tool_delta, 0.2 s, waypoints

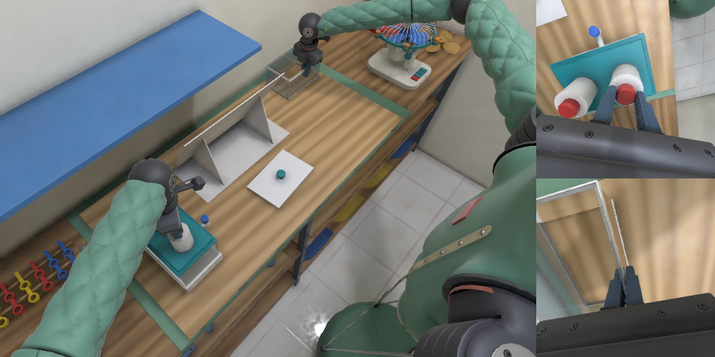R 150 934 1160, 0 100 1, 72 1 -69, 4. L -227 776 386, 0 100 0, 32 0 -95, 29. Base. Camera 1021, 0 82 57, 100 0 0

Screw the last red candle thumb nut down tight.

R500500500499500500497 L500499503500500558488
